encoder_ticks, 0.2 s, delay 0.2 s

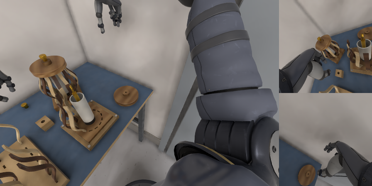R joints 130 26 -120 68 -91 102 -81, 625 -292 383, 0 0 -100, 34 -94 0, 72, tips 15 3 125, 24 90 126, 7 90 125, -10 40 66, -21 39 59. L joints 112 45 -101 101 90 -53 25, 584 123 279, 7 -5 -100, -82 57 -9, 12, tips 15 -28 124, 15 -66 125, 6 -43 74, -10 -40 66, -22 -40 59. Torso joints 657. Base. Camera 112 -49 568, 53 -42 -73, -62 -79 0
3522,2348,678,2826,1013,3206,1121,72,15,3,125,24,90,126,7,90,125,-10,40,66,-21,39,59,3325,2563,901,3200,3069,1445,2332,12,15,-28,124,15,-66,125,6,-43,74,-10,-40,66,-22,-40,59,657,0,0,2048

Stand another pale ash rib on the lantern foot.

3522,2349,678,2827,1013,3205,1121,72,15,4,125,24,90,126,7,90,125,-10,40,66,-21,38,59,3204,2648,1020,3031,3377,1337,1698,12,15,-28,124,15,-65,125,6,-44,74,-10,-40,66,-21,-39,60,658,0,0,2048
